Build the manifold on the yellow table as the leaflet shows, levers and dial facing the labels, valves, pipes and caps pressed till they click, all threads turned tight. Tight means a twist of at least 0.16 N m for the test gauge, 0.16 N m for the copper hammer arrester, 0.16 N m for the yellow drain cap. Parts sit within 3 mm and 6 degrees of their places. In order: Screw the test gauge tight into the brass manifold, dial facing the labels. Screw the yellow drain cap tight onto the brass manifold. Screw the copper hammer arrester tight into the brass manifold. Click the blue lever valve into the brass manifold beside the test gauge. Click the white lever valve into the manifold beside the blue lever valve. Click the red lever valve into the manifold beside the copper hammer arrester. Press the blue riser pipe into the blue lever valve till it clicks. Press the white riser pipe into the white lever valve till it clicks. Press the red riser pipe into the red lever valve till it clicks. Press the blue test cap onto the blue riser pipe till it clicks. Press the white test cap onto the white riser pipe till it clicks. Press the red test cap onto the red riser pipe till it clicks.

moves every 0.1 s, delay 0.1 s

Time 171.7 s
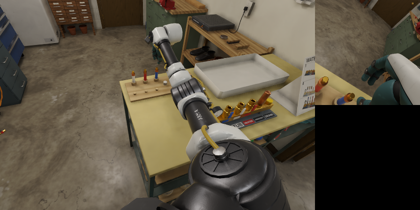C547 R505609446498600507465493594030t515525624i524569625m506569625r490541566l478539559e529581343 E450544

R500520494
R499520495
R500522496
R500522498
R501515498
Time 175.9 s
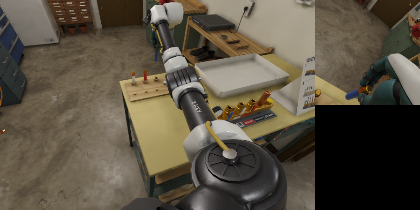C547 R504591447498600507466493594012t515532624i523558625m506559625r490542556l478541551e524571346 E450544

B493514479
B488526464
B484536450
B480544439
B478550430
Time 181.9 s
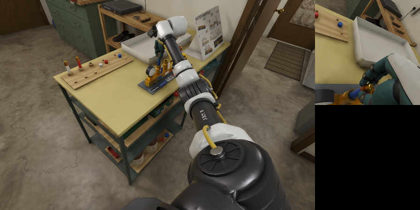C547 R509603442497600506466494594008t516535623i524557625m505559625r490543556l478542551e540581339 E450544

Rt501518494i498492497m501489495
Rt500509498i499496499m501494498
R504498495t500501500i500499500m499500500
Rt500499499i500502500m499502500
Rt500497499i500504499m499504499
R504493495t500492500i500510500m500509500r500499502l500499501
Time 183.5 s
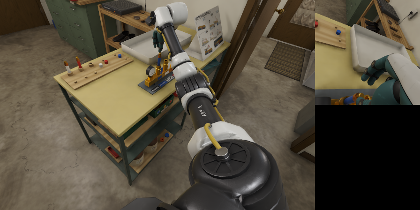C547 R507591441497600506465493593031t515524624i524569626m506569625r490540566l478540559e537577341 E450544

Rl501499501 B502499503
B506496514
B513492529
B521489544
R502503498500501500500 B528486557
B533483566
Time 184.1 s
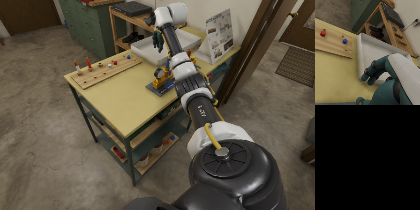C547 R506591442497600507465492593031t515524624i524569626m506569625r490540566l479539560e535577342 E450544

R500500496 B536482573
B537481577
B537482577
B535482573
B531484565
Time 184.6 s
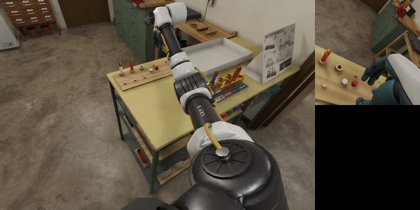C547 R506591441497600506465493594031t515524624i524569626m506569625r490540566l479539560e535576341 E450544

B526486556
B520489543
B513493527
R510497492 B506497512
hold
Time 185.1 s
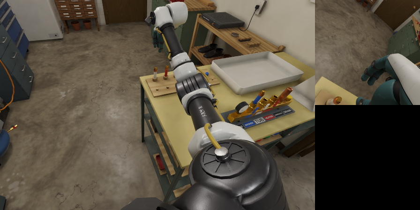C548 R507592440498600506465494594031t515524624i524569626m506569625r490540566l479539560e539577339 E450544

hold
R503500496
hold
hold
hold
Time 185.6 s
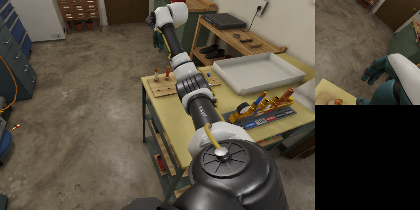C547 R507591440498600506465493594031t515524624i524569626m506569625r490540566l479539560e538577340 E450544

hold
hold
hold
R504514495
R504529495
R505542495
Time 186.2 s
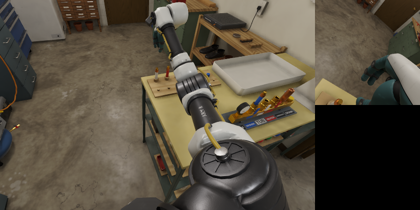C547 R507593441498600507465493593031t515524624i524569626m506569625r490540566l479539560e538578340 E450544

R505545495
R505542495
R504534495
R504517495
R504506495
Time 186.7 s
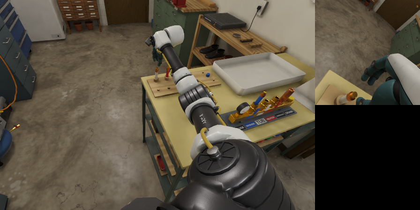C548 R507613440497600506465493594031t515524624i524569626m506569625r490540566l479539560e542586336 E450544

hold
hold
R505508493501502500500
R505517491
R505522492
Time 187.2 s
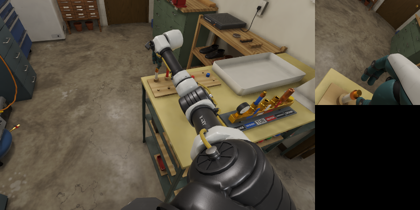C547 R507617440498600506466493594031t515524624i524569626m506569625r490540566l479539560e542587336 E450544

R504519495
R504512496
hold
hold
Rt500505500i500494500m500495500
hold
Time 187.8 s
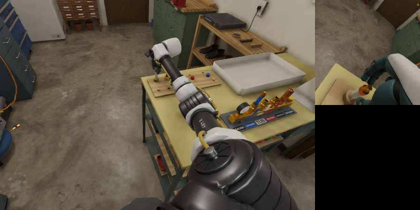C548 R507624439498600507466493594031t515524624i524569626m506569625r490540566l479539560e543590334 E450544

Rt500505500i500494500m500495500
Rt499505500i500494500m500495500
Ri500494500m500495500
Rt500504500i500493500m500495500
Rt500500499i499493500m500499500
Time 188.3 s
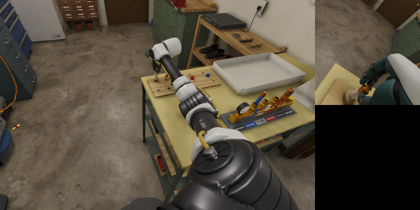C548 R507624439498600507466493594015t515531625i524560626m506562626r490540566l479539560e543590334 E450544

Rt500503499i499498499m500498499
Rt501510497i499497498m500496498r500500499l500500499
Rt501513497i499497498m500495498r500500497l500500497
R505498495i499496498l501500497
R505489495i499495498r500500497
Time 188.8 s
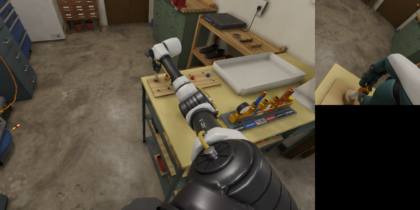C548 R507624439498600507466493594012t515532624i524557626m507560625r490540565l479539558e543590334 E450544

R505478496t501510497r500500497l501501497
R505465497
R505459497r500500497l500500498
R505453498r500500497l500500498
R505450500
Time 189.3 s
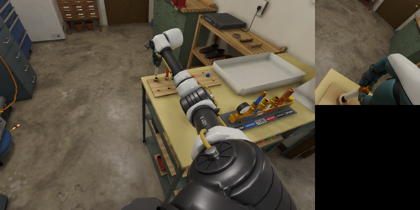C548 R507612439498600507466493594011t515532624i524557625m507560625r490540560l479540554e543586336 E450544

R505454501500501501500
R504463500r500501498l500501499
R504479498
hold
Rr499501499l500501499
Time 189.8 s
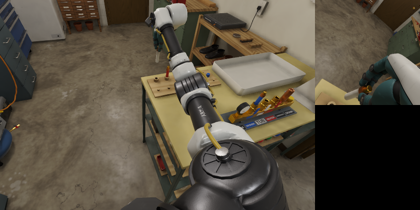C547 R507592442498600507466493594011t515532624i524557625m507560626r491540557l479540552e536576341 E450544

hold
hold
Rm499494497r500502499 B498500497
B493501487
B485502472
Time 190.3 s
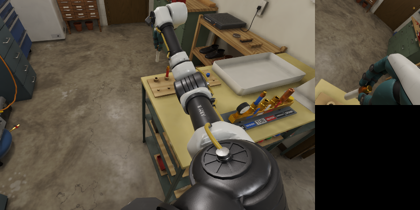C548 R507592442498600506466493594011t515532624i524557625m506560625r490542556l478541551e536576340 E450544

B477502456
B470503444
B464504434
B460505427
B459505423
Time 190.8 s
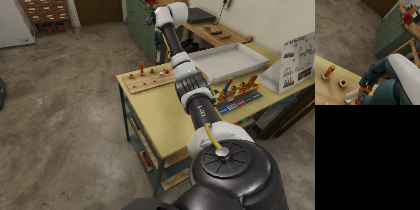C548 R508592441498600506466494594011t515532624i524557625m506560625r490543556l478541551e537576340 E450544

B460505424
B461505427
B464505433
B470504442
R502499495 B477503455
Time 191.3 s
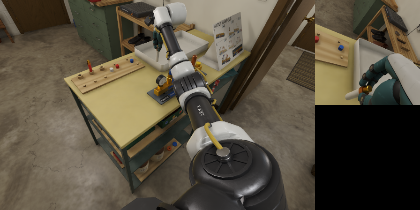C547 R506592442497600506466493594011t515532624i524557625m506560625r490543556l478541551e534576341 E450544

B484502469
B492501486
hold
hold
hold
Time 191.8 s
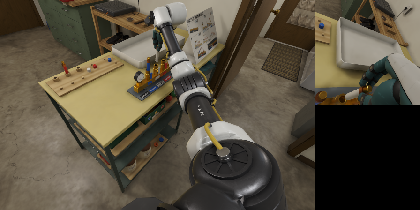C547 R506592442497600507466493594011t515532624i524557625m506560625r490543556l478541551e535576341 E450544

hold
R505503492
R504508491
R504512492
R504512495
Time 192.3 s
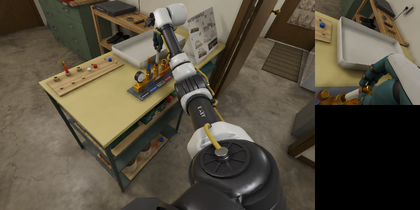C547 R507593441498600506466493594011t515532624i524557625m506560625r490543556l478541551e537578340 E450544

R505512496
R504510495
R505507495
Rt500510497
hold
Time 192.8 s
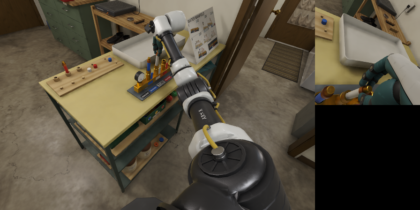C547 R507598441498600506466493594011t515532624i524557625m506560625r490543556l478541551e539580339 E450544

hold
R503502496t501516495i498493498m500492497
R503504496t501521493i498491497m500490496
R502505496
R503506496i498490496m499488495
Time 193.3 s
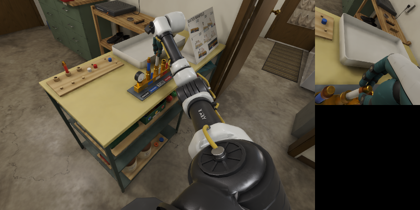C547 R507599441498600506466493594010t514533624i524556625m506560625r490543556l478541551e538580339 E450544

R503508496
R504510495
R505511495
R505514495t503522492m500487494
R505518495t503524490i498490496m500486493
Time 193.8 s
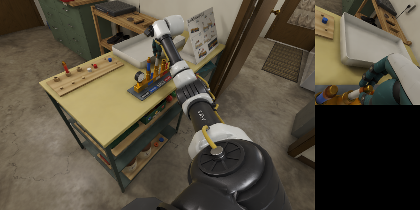C547 R506602441498600507466492594009t514534624i524555625m505560625r490543556l478541551e539582339 E450544

R504521495t504527489i497489496m500485493
Ri497487495m500486494
R505519495t504526489
hold
hold
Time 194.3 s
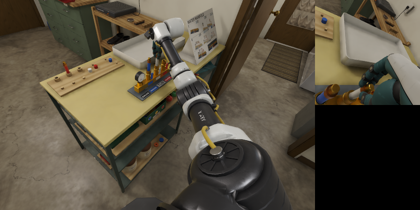C547 R506603443497600509466491594007t514535623i525555625m505560625r490543556l478541551e539582340 E450544

hold
R506506494
R506497493
R506496494
hold
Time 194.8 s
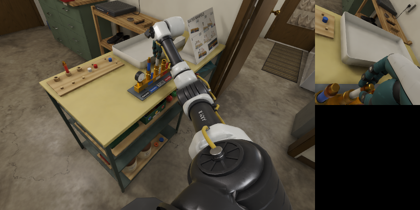C547 R507603441497600507466493594007t515536623i525554625m505561625r490543556l478541551e539582339 E450544

R505497493
hold
hold
R505497495t502513496i498494498m500492497
R505496495t500500499i500499500m500499500
Rt500498500i500502500m500502500
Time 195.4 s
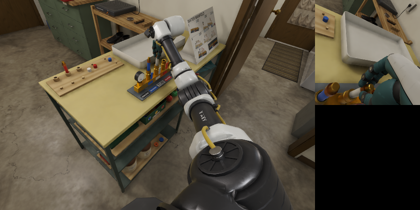C548 R507603440498600506466493594008t515536623i525555625m505561626r490543556l478541551e540582338 E450544

R505495495t500496500i500504500m500504500
R505488495t500490500i500513499m500509499r500499502l500499501
R504481495t500491501i500514499m501509499r500497503l501497503
R502475495i498510500m501503500r500498506l500498505
R500476495500500501500i498503501m501499500r500499504l500499503
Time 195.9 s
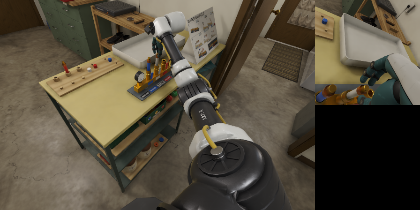C547 R507597440498600507466493594028t515526624i526567625m505571625r490541558l478540552e539580339 E450544

R500484495l500500502
R502494495i500498500r500500502l501500502
hold
Rr500500502l501500502
Rr500500502l500500502
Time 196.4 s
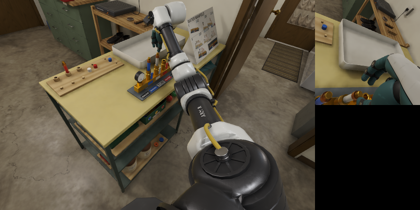C547 R505591440497600506465493594031t515524624i524569626m506570625r490540563l479539557e537577340 E450544

Rr500500502
Rr500500502
Rl500500501
R505501495
hold
hold
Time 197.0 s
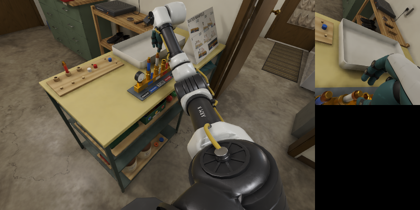C547 R506591440497600506465493594031t515524624i524569625m506570625r490540566l478539560e537577340 E450544

R504500496
hold
B501499503
B506496513
B513492528
B520489543
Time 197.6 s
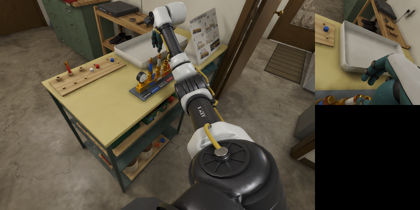C547 R505590440497600507466493594031t515524624i524569625m506570625r490540566l478539560e537577340 E450544

B526486555
B531483565
B535481573
B537481577
R505498493 B537481578
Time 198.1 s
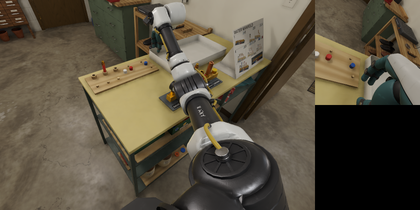C548 R505592440497600506466494594031t515524624i524569625m506570625r490540566l478539560e540577337 E450544

B535482575
B531484567
B528485560
R491504504500500499500 B523488548
R498499500 B516491534
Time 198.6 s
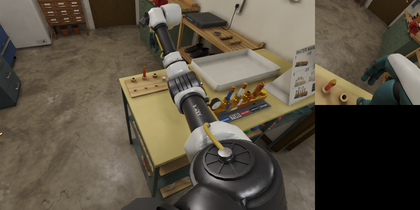C547 R501592443497600506466493594031t515524624i524569625m506570625r490540566l478539560e529576343 E450544

R503495496 B509495519
hold
hold
hold
hold
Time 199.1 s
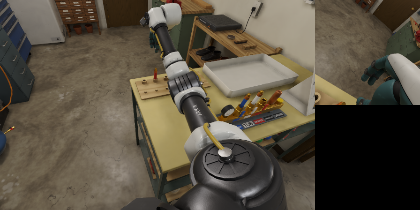C547 R501591443497600507466492594031t515524624i524569625m506570625r490540566l478539560e526576345 E450544

R498500501
hold
hold
hold
hold
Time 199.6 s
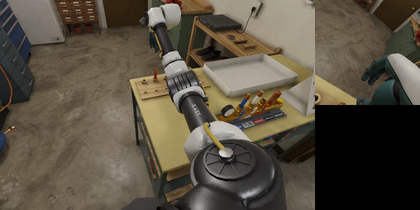C547 R501591444497600507466492594031t515524624i524569625m506570625r490540566l478539560e525575345 E450544

hold
R502512498
R503527499
R505540499
R506542499500501500500
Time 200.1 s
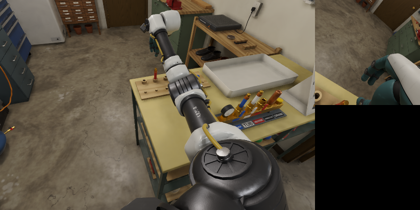C547 R501599444497600507466492594031t515524624i524569625m506570625r490540566l478539560e527578344 E450544

R505539498
R503530497
R501516497500500500500
hold
hold
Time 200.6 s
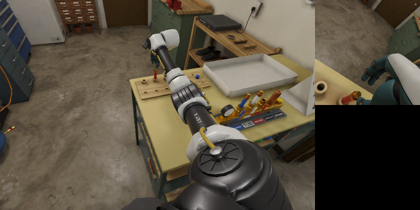C547 R503615444497600506467493594031t515524624i524569625m506570625r490540566l478539560e530585341 E450544

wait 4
R500496498
hold
hold
R500497498
hold
hold
R501506496
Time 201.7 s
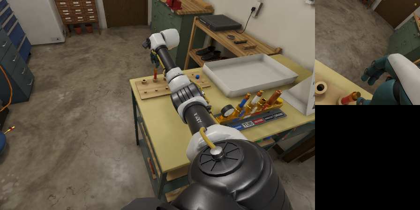C547 R503614444497600507467493594031t515524624i524569625m506570625r490540566l478539560e530585341 E450544

R502514494
R502521494500500499500
R501520497
R500514498
R500504498
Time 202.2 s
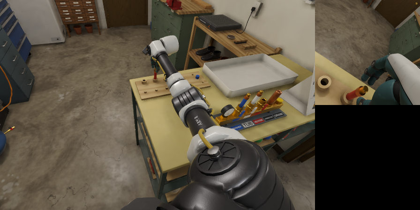C547 R503622443498600506467493594031t515524624i524569625m506570625r490540566l478539560e531588340 E450544

hold
Rt500505500i500495500m500495500
hold
Rt500505500i500494500m500495500
Rt500505500i500494500m500495500
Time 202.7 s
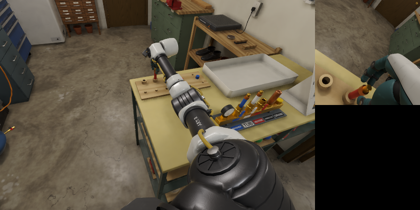C547 R503624443498600506467493594023t515528624i524565626m506566625r490540566l478539560e531588340 E450544

Ri500494500m500495500
Rt500504500i500494500m500495500
Rt501500500i500494500m500494500
Rt501504499i499498499m500498499
Rt501510497i499497498m500497498r500500498l501501498
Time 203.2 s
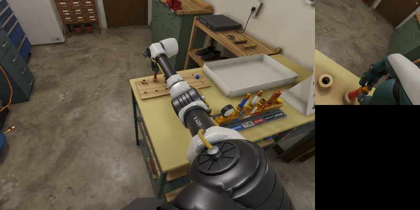C547 R503623443498600506467493594013t515531625i525558626m506560626r490540566l478539560e531588340 E450544

Rt501517495i498496498m500496497r500500497
R500496498i499494498m500495497r500500497l501501497
R500487498i498492498m500493497r500500497
R501475498500501500500r500500497l500500498
R502467498500507500500r500500497l500500498
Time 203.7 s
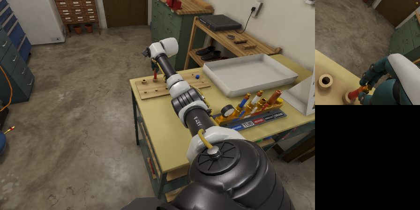C547 R503622443498600506467494594011t515533624i524558626m506560625r490540562l479540557e531588340 E450544

R503464497500513500500r500500497l500500498
R507463496500517500500
R512462495500519500500r500501497l500501498
R519464494500520500500
R524468493500520500500
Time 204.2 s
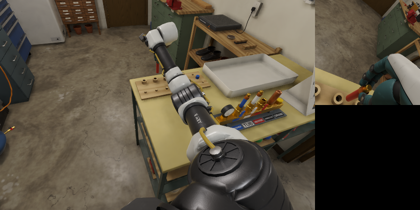C547 R506605442499600506488493599011t515533624i524558626m506560625r490541558l479540554e530585341 E450544

R528473492500519500500r499501499l500501498
R530476492500519500500
R530482492500518500500
R525487493500515499500r500501499
R515492495500508499500
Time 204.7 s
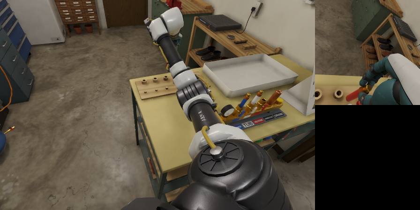C547 R520593440501600507522493597011t515533624i524558626m506560625r490542556l478542551e535582342 E450544

hold
R500498498500500500500
hold
R500498498
B497500496
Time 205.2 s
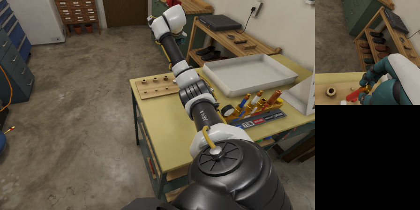C547 R524591439502600506529493595011t515533624i524558626m506560625r490543556l478542551e536581342 E450544

B490500485
B479501468
B467502452
B458503439
B452503431
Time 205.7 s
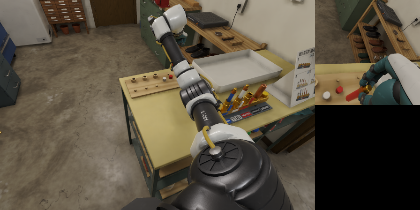C547 R525592438503600506529493595011t515533624i524558626m506560625r490543556l478542551e539581341 E450544

B449503426
B450503427
B456503434
B462503443
B471502457
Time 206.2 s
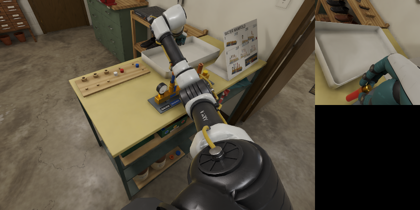C547 R523591439502600507529493595011t515533624i524558626m506560625r490543556l478542551e535581343 E450544

B482501473
B493500489
hold
hold
hold
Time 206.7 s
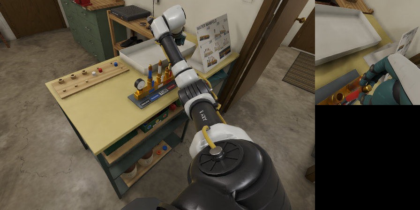C547 R523592439502600506529493595011t515533624i524558626m506560625r490543556l478542551e535582343 E450544

hold
hold
hold
hold
hold
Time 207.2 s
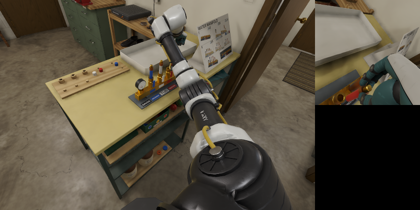C547 R524591439502600507529493595011t515533624i524558626m506560625r490543556l478542551e536581343 E450544

hold
R495502500
R490507501
R491509500
R496506499
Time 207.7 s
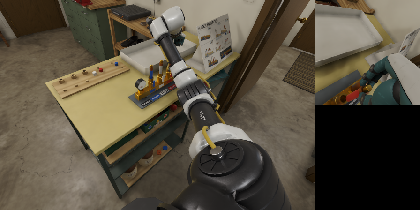C547 R522593439502600506529493595011t515533624i524558626m506560625r490543556l478542551e534582342 E450544

R500505498
R501505498
R501506498
R500505498
R500503498
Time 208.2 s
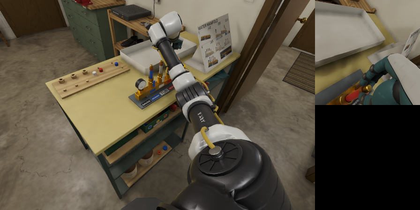C547 R521597440502600507529493595011t515533624i524558626m506560625r490543556l478542551e534584342 E450544

hold
hold
hold
R501499498t503521492i498489495m499490495
R501502498t503527489i498486494m499487494
R502503498
